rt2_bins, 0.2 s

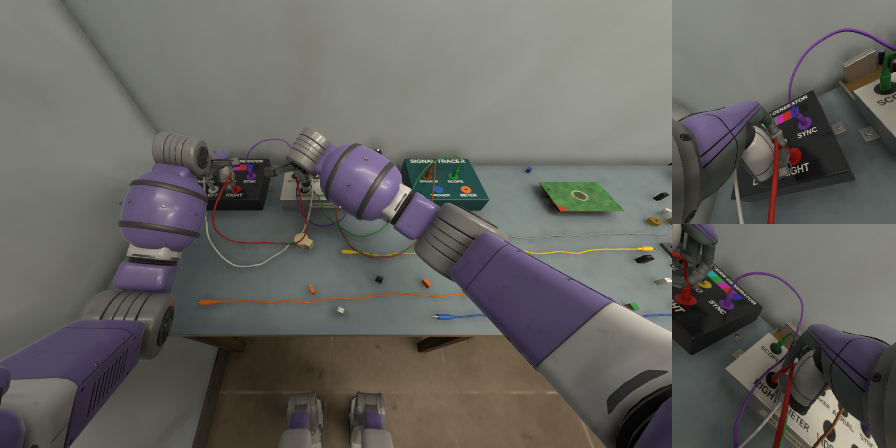R 605 88 873, 6 1 -100, 98 21 6, 1, tips 18 34 106, 19 56 108, 6 44 71, -10 41 63. L 606 293 872, 5 1 -100, -97 -22 -5, 0, tips 17 -37 107, 19 -54 109, 6 -45 63, -10 -43 56. Base. Head 0 55. Camera 149 0 1325, 57 0 -82, 0 -100 0

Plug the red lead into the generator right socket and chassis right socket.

0 128 127 124 128 128 128 255 128 128 128 128 127 128 128 128 127 128 128 128 128 128 128 128 128 128 255 128 128 128 128 128 128 128 128 128 128 128 128 128 128 128 128 128
